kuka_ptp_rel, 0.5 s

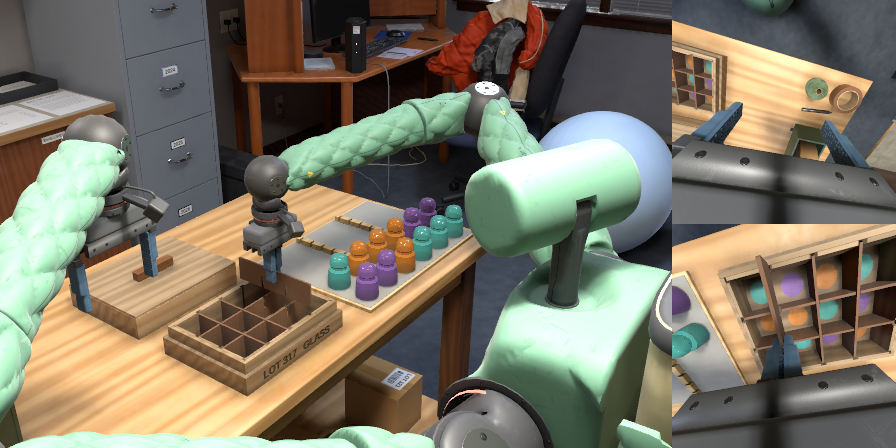R joints 115 43 -108 115 -74 83 -110, 684 -142 121, 0 0 -100, 3 100 0, 3. L joints 127 57 -98 116 118 -103 60, 610 278 326, 0 0 -100, 0 100 0, 110. Torso joints 491. Base. Camera -214 875 883, 53 -73 -43, -81 -58 -2

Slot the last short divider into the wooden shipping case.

R: PTP_REL {A1 -1.76, A2 0.20, A3 -0.43, A4 0.49, A5 -1.82, A6 -1.48, A7 0.40}
R: GRIP(0.0)
